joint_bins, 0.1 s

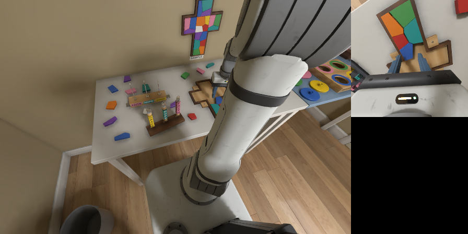R joints 35 4 125 0 50 165, 369 -217 43, 1 0 -100, 35 94 0, 45. Torso joints 307. Camera -9 128 527, 54 -18 -82, -31 -95 0

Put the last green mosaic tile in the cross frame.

118 135 117 128 132 121 149 128
